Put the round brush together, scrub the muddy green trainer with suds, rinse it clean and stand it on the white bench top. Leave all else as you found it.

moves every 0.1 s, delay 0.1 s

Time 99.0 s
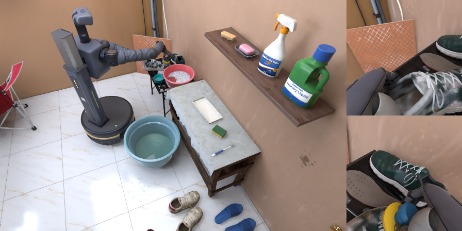C549 R485818714483599500586515549022t515529623i523565625m506566624r490543556l478542551e456743626 L434829714547588499497500400067t514492625i520410626m504410625r487411622l473413610e334766702

R487497501t502525491
R469493501t502526491m500487495
R472494501 Lt503460492m501514499
hold
R512503500e498499503
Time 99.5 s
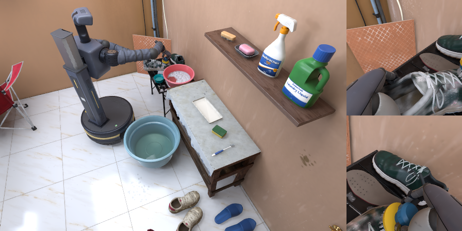C549 R477816714484599501586514549021t515530623i523566625m505566624r490543556l478542551e457742624 L434829714547588499497500400067t514492625i520410626m504410625r487411622l473413610e334766702

R529508500e496504507
R529508499t502523492i499486495e496505506
R512503499
R487497501
R469493501
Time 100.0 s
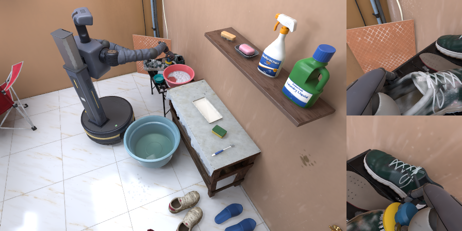C549 R486819714483599500586515549021t515529623i524565624m505566624r490543556l478542551e456742626 L434829714547588499497500400067t515492625i520410626m504410625r487411622l473413610e334766702

R479495501t502525491i498486495
R503501499
R512505499
hold
hold
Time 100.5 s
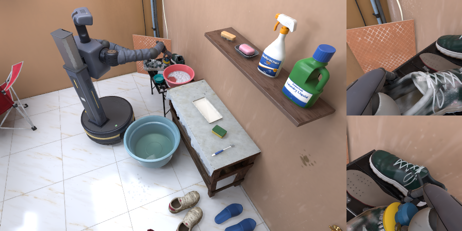C549 R481818714483599500586515549021t515529623i524565624m505566624r490543556l478542551e456742625 L434829714547588499497500400067t515492625i520410626m504410625r487411622l473413610e334766702

hold
R509503500
R517504500
R514504499
R501501500
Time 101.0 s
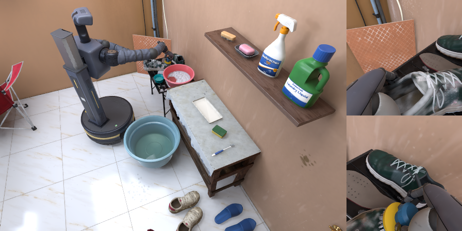C549 R486819714483599500586515549021t515529623i524565624m505566624r490543556l478542551e456744626 L434829714547588499497500400067t515492625i520410626m504410625r487411622l473413610e334766702

R482496501
R468493501t502524492
R474494501e503493497
R493499500e500495500
R516505500
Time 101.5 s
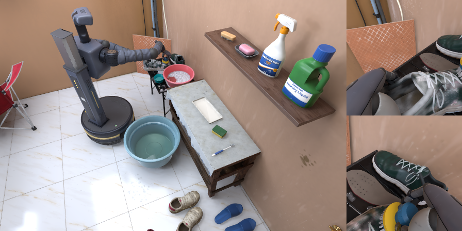C549 R477816714484599501586514549021t515530623i524565624m505567624r490543556l478542551e457741624 L434829714547588499497500400067t515492625i520410626m504410625r487411622l473413610e334766702

R531508499
R526507498
R507502500
R482496501
R468493501
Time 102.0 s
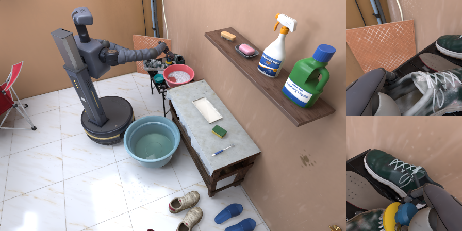C549 R485819714483599500586515549021t515530623i524565624m505566624r490543556l478542551e456743625 L434829714547588499497500400067t515492625i520410626m504410625r487411622l473413610e334766701

R474494501
R493499500
R515505500
R530508500
R526507499
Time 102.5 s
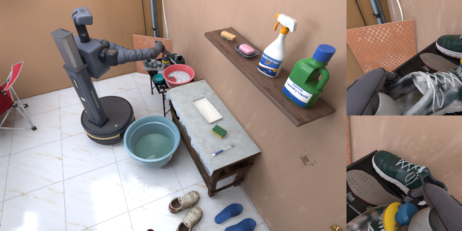C549 R482818714483599500586514549021t515529623i524565624m505566624r490543556l478542551e456743625 L434829714547588499497500400067t515492625i520410626m504410625r487411622l473413610e334766701

R507502500
R482496501e503493497
R467493501e505490495
R474495500e503493497
R493500499
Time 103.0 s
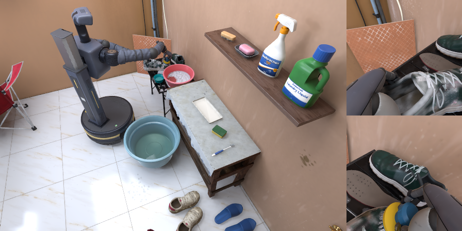C549 R478817714483599501586514549021t514530623i524565624m505567624r490543556l478542551e457741624 L434829714547588499497500400067t515492625i520410626m504410625r487411622l473413610e334766702

R517506499t503524492i497485496m501486494
R532509500
R526507499
R507502500
R483496500t502522492i498487495m500488494
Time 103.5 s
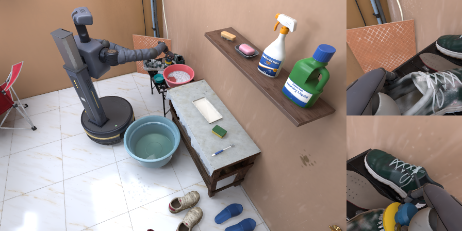C549 R486819714483598500586515549022t515529624i523565625m506566624r490543556l478542551e455743626 L434829714547588499497500400067t515492625i520410626m504410625r487411622l473413610e334766701

R468493501t502521493i498487496m500488495
R473494501i498488496 Lt503460491m499513499r501508499
R492499500t502523493i498487496
R515505500t503524492i498486495m499487494
R531508500 Lr501507500
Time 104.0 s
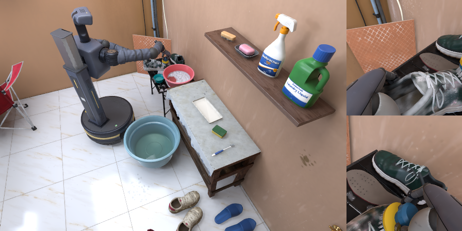C549 R478817714484599500586514549022t515529624i523565625m507566624r490543556l478542551e456742625 L434829714547588499497500400067t515492625i520410626m503410625r487412621l473413610e334766702

R526507499
R506502500e499498501
R482496501e503492497
R467493501
R474494501t503525491m500486494
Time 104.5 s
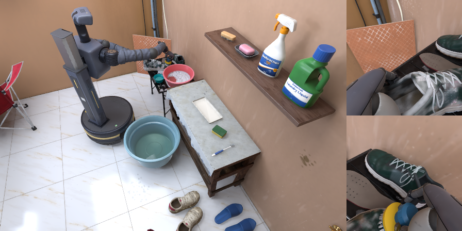C549 R481818714483599500586514549021t515529624i524565624m506566624r490543556l478542551e456741625 L434829714547588499497501400067t515492625i520410626m503410625r487411622l473413610e334766702

R493499500
R517506499i498485495
R531509499t503526491
R525507499t502526491
R506502500
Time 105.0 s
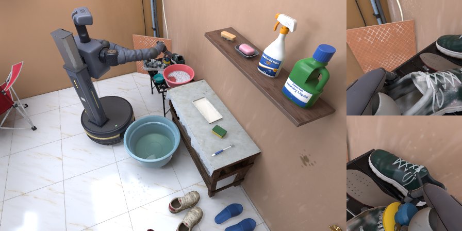C549 R485819714483599500586515549021t515529624i524565624m506566624r490543556l478542551e456743626 L434829714547588499497501400067t515492625i520410626m503410625r487411622l473413610e334766702

R483496501
R468493501t502524491i497486495m500487494
R473494501
R492499500e501496500
R516505500e498500504
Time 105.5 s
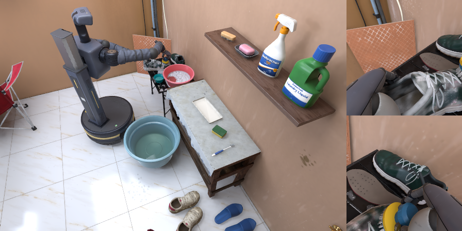C549 R477816714484599500586514549022t515529623i523565624m506567624r490543556l478542551e457741624 L434829714547588499497501400067t515492625i520410626m503410625r487411622l473413610e334766702

R531508500t503526491i498485495m500486494
R526507499
R507502500t503527490i498484495m499485493
R482496501
R469493501t502526491i498485495m499486494
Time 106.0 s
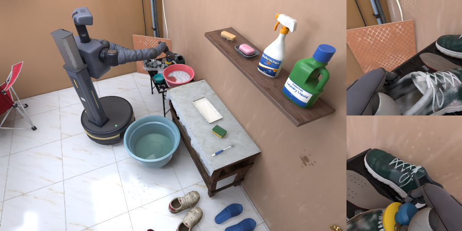C549 R485819714483599500586515549022t515529623i523565624m506566624r490543556l478542551e456742626 L434829714547588499497501400067t515492625i520410626m503410625r487411622l473413610e334766702

R483496500
R506502499
R512504499
hold
Rt502525492
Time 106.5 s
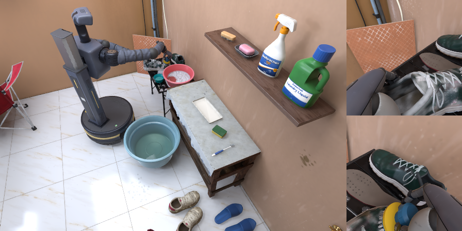C549 R482818714483599500586515549021t515529623i523565624m506566624r490543556l478542551e456742625 L434829714547588499497501400067t515492625i520410626m503410625r487411622l473413610e334766702

hold
R501501500
R509503500
R516504500t501524492i498486496m500487494
R513504500
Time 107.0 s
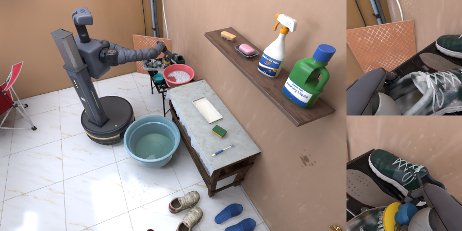C549 R484818714483599500586515549021t515529624i523565624m506566624r490543556l478542551e456743626 L434829714547588499497501400067t515492625i520410626m503410625r487411622l473413610e334766702

R501501501
R482496501e503494497
R467493501t502523492e504490495
R474495501t502522493i498487496e502493497
R493499500
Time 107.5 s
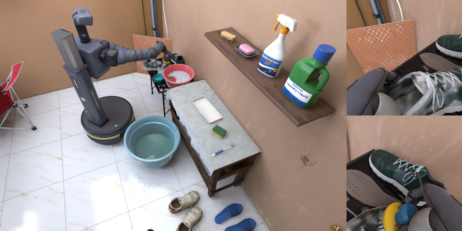C549 R478817714483599500586514549022t515529624i523565625m506566624r490543556l478542551e457741625 L434829714547588499497501400067t515492625i520410626m503410625r487411622l473413610e334766702

R516505499
R531509499
R526507499
R507502500 Lt502460492m501513499r501508500
R483496501
